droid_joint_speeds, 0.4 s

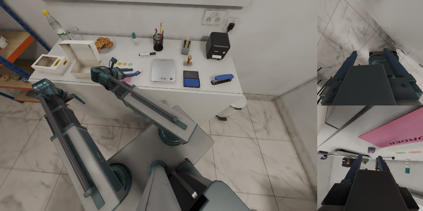R joints -15 42 42 -58 -101 -84, 524 -247 887, 3 -85 -52, 100 4 -1, 46. L joints 3 94 75 0 -90 0, 619 196 773, 0 0 -100, 4 -100 0, 80. Torso joints 522. Camera 9 -39 1451, 33 -28 -90, -64 -76 0

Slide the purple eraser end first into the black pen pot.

[0.08, -0.001, -0.001, 0.18, 0.08, 0.02, 0.42, 0.00, 0.000, 0.000, 0.00, 0.00, 0.00, 0.00, 0.000]
